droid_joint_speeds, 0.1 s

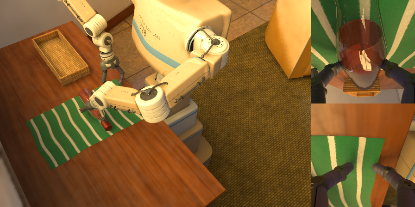R joints 104 14 -124 129 -44 -13 16, 254 -89 24, 0 26 -97, -100 0 0, 31, tips 0 -24 146, 0 24 146. L joints 86 15 -108 87 -35 8 -17, 405 -23 34, 0 -60 -80, 100 0 0, 54, tips 0 35 146, 0 -35 146. Torso joints 521. Base. Camera 627 798 1059, -35 -51 -78, -83 56 0

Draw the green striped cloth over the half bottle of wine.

[-0.08, 0.01, -0.04, -0.05, 0.02, -0.05, -0.08, 0.75, 0.000, 0.000, 0.000, 0.000, 0.000, 0.000, 0.00, 0.00, 0.00, 0.00, 0.00, 0.00, 0.00, 0.69, 0.000, 0.000, 0.000, 0.000, 0.000, 0.000, 0.000, 0.000, 0.000, 0.00]
